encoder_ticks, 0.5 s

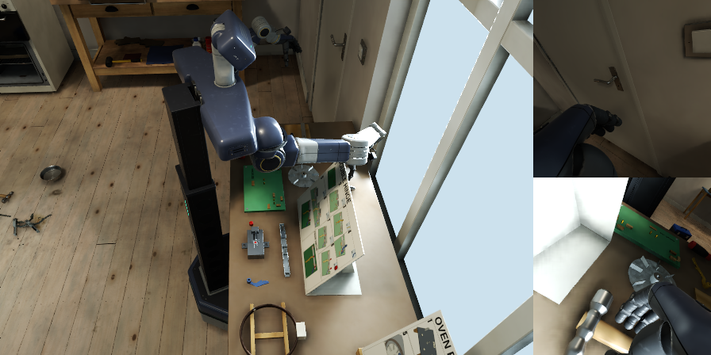R joints 8 79 -116 40 126 -93 -128, 480 -115 883, -2 -17 -99, -93 37 -5, 34, tips 15 22 125, 21 71 126, 4 72 125, -12 72 122, -27 74 109. L joints 76 64 -47 107 52 -91 44, 487 420 1171, 28 -21 -93, -82 -56 -12, 96, tips 15 12 123, 21 -106 124, 4 -106 125, -13 -107 122, -28 -104 102. Torso joints 649. Base. Camera -250 -991 2077, 27 62 -74, 92 -39 0
2137,2952,724,2504,3480,991,595,34,15,22,125,21,71,126,4,72,125,-12,72,122,-27,74,109,2917,2781,1518,3263,2642,1014,2548,96,15,12,123,21,-106,124,4,-106,125,-13,-107,122,-28,-104,102,649,0,0,2048

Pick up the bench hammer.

2128,2928,726,2479,3468,1000,581,33,15,25,125,21,69,125,4,70,125,-12,70,122,-27,72,109,2917,2781,1518,3263,2642,1014,2548,96,15,12,123,21,-106,124,4,-106,125,-13,-107,122,-28,-104,102,649,0,0,2048
